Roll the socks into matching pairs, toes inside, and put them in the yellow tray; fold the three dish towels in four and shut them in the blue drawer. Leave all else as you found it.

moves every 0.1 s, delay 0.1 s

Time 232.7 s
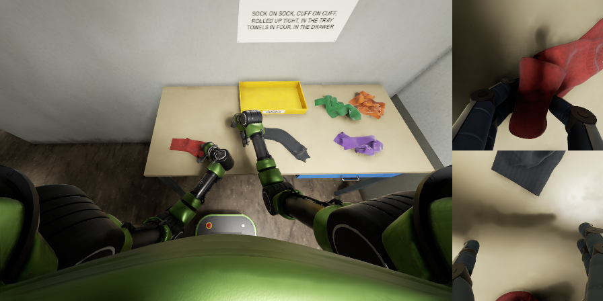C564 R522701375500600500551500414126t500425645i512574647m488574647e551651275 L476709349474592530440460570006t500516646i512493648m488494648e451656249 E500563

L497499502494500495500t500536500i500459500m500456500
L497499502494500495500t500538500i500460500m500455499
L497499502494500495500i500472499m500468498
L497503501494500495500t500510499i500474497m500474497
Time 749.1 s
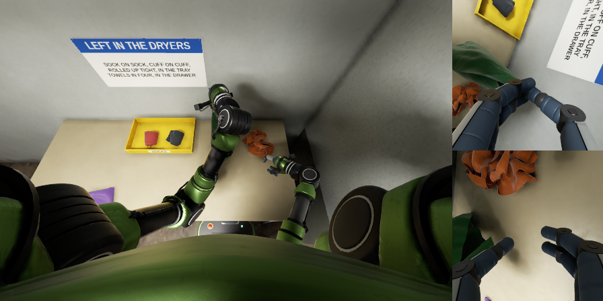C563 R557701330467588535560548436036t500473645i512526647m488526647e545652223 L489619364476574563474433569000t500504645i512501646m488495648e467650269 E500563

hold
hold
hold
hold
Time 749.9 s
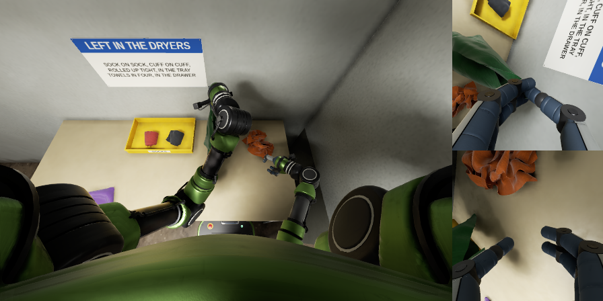C563 R557701330467588535560548436036t500473645i512526647m488526647e545652223 L489618364476573564475432569000t500504645i512501646m488495648e467650269 E500563

hold
hold
hold
hold
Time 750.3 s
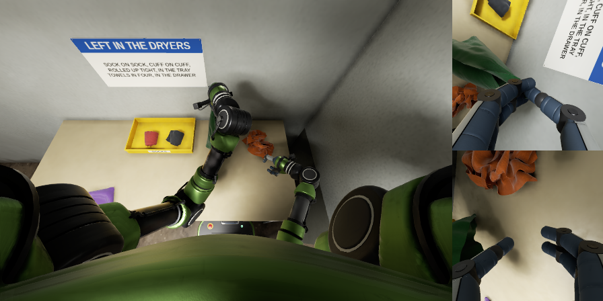C563 R557701330467588535560548436036t500473645i512526647m488526647e545652223 L489618364476573564475432569000t500504645i512501646m488495648e467650269 E500563

hold
hold
hold
hold
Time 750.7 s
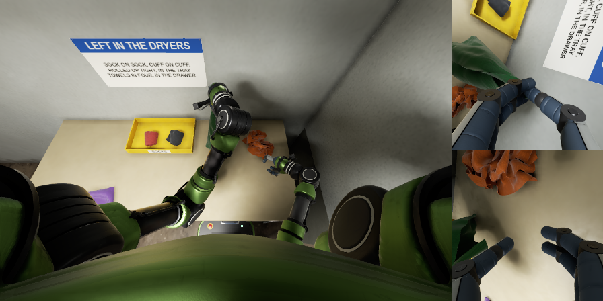C563 R557701330467588535560548436036t500473645i512526647m488526647e545652223 L489618364476573564475432569000t500504645i512501646m488495648e467650269 E500563

hold
hold
hold
hold
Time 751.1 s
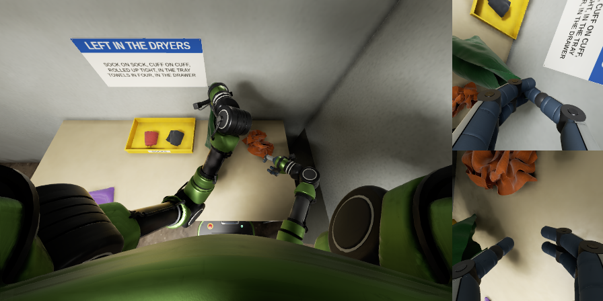C563 R557701330467588535560548436036t500473645i512526647m488526647e545652223 L489618364476573564475432569000t500504645i512501646m488495648e467650269 E500563

hold
hold
hold
hold
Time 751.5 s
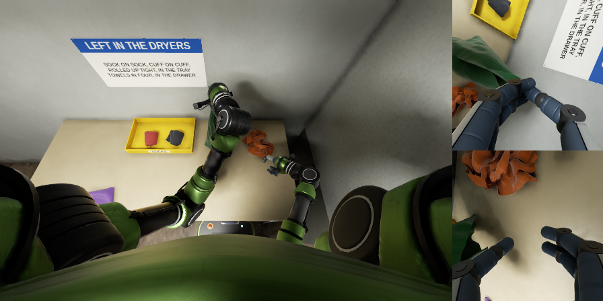C563 R557701330467588535560548436036t500473645i512526647m488526647e545652223 L489618364476573564475432569000t500504645i512501646m488495648e467650269 E500563

hold
hold
hold
hold
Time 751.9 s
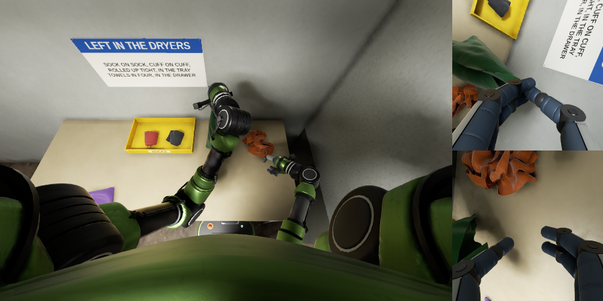C563 R557701330467588535560548436036t500473645i512526647m488526647e545652223 L489618364476573564475432569000t500504645i512501646m488495648e467650269 E500563

hold
hold
hold
hold
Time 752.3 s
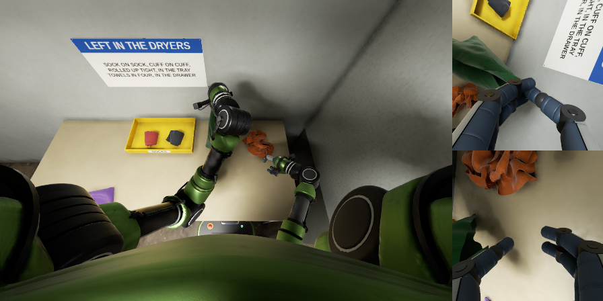C563 R557701330467588535560548436036t500473645i512526647m488526647e545652223 L489618364476573564475432569000t500504645i512501646m488495648e467650269 E500563

hold
hold
hold
hold
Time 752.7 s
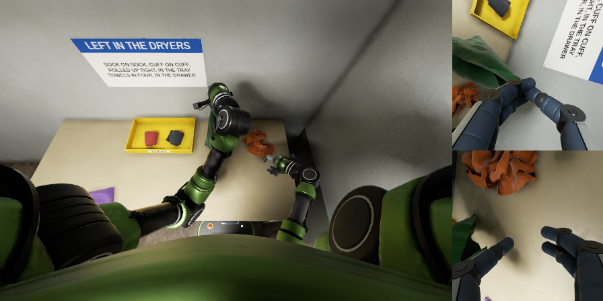C563 R557701330467588535560548436036t500473645i512526647m488526647e545652223 L489618364476573564475432569000t500504645i512501646m488495648e467650269 E500563

hold
hold
hold
hold
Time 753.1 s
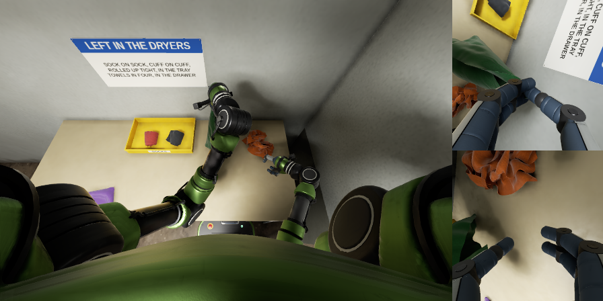C563 R557701330467588535560548436036t500473645i512526647m488526647e545652223 L489618364476573564475432569000t500504645i512501646m488495648e467650269 E500563

hold
hold
hold
B497500500
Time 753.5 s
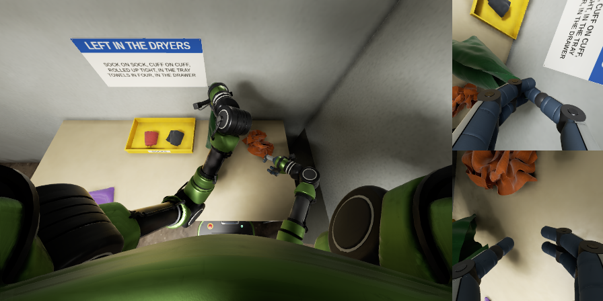C563 R557701330467588535560548436036t500473645i512526647m488526647e545652223 L489618364476573564475432569000t500504645i512501646m488495648e467650269 E500563

B488500500
R499499498 B474500500
B460500500
B448501500
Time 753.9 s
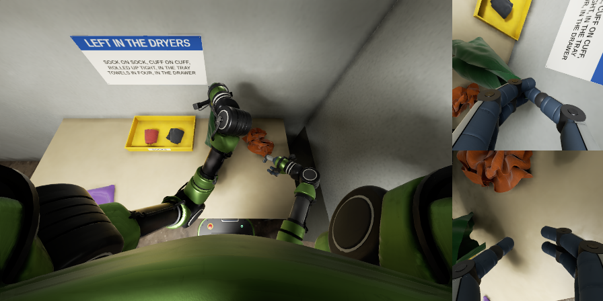C564 R555701327467588534560548436036t500473645i512526647m488526647e543651220 L487618361476574563474433569000t500504645i512501646m488495648e465649266 E500563

B440501500
B435501500
B435500500
B440500500
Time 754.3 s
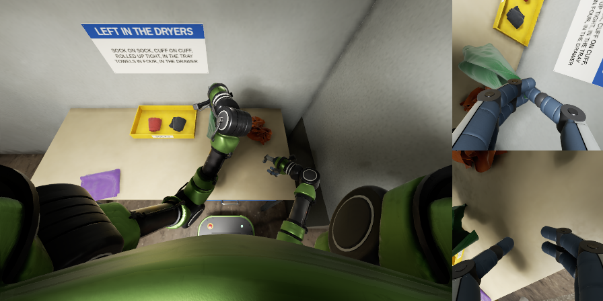C563 R554699326467588535560548436036t500473645i512526647m488526647e542650223 L486616360476573564474432569000t500504645i512501646m488495648e465648269 E500563

B448500499
B458501499
B470501500
B485500500
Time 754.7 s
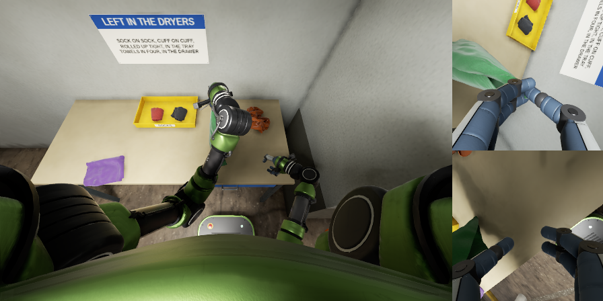C563 R557699326467588536559548436036t500473645i512526647m488526647e545650221 L490616360477573564475432569000t500504645i512501646m488495648e467648268 E500563

hold
hold
hold
hold
